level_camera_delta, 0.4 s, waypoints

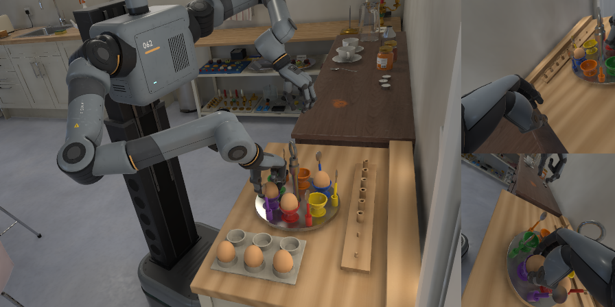R 19 582 803, 0 100 0, 76 0 65, 35, tips 17 20 124, 26 71 125, 6 72 125, -14 42 57. L 150 493 1095, 0 100 -1, -81 0 58, 23, tips 17 -27 123, 25 -66 125, 6 -66 124, -13 -41 67. Base. Camera 655, -7 50 86, 99 14 0

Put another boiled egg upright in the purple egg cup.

R500502500500500500506t500497500i500504500m500503500r500498500 L500500500500500500501t500500500i500500500m500500500r500500499 B500500500
